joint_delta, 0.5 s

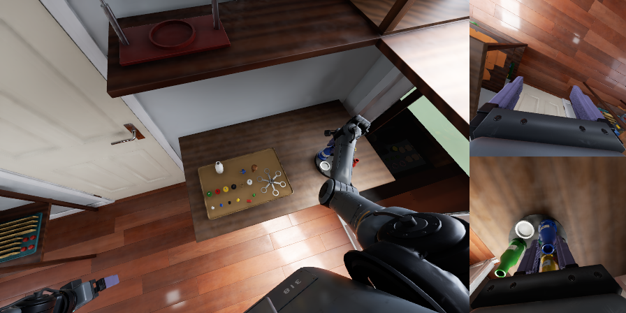R joints 14 19 55 66 24 -89 36, 298 -694 132, 0 0 -100, 89 -46 0, 33. L joints 11 85 -35 119 -71 -16 119, 301 438 252, 0 0 -100, 0 100 0, 94. Torso joints 773. Base. Head -31 66. Camera 211 -31 944, 35 -22 -91, -52 -85 0

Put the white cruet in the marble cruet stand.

R450458411657524401513511 B500500500 E501500
